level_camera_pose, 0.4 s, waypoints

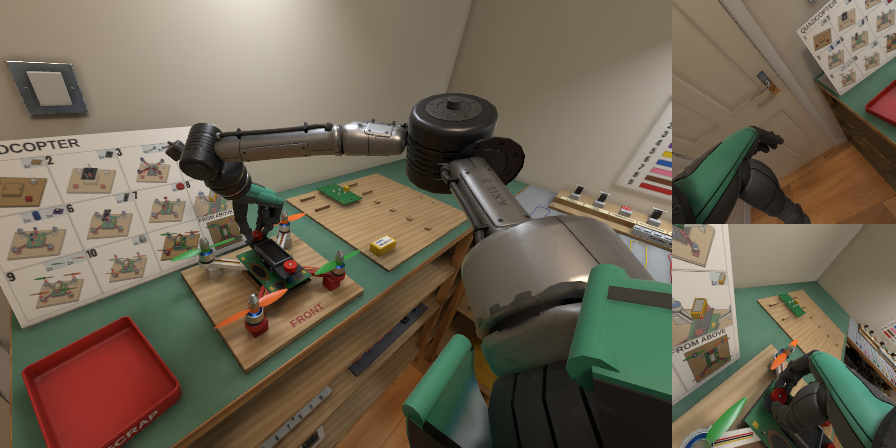R -134 336 484, 0 100 -1, 53 1 85, 16, tips 16 31 124, 24 61 125, 7 62 125, -10 41 58, -21 40 53. L -463 217 -38, -1 100 1, 71 1 -71, 96, tips 15 12 123, 21 -106 124, 4 -106 125, -13 -107 122, -28 -104 102. Base. Head -46 26. Camera 1302, 5 52 85, 99 -10 0
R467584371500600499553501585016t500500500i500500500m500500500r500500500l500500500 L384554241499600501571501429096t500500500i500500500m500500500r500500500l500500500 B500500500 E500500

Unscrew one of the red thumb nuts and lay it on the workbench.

R467584371500600498470502595001t501520493i499491497m499491497r499501498 L384554240500600500571500430096 B500501500 E501500
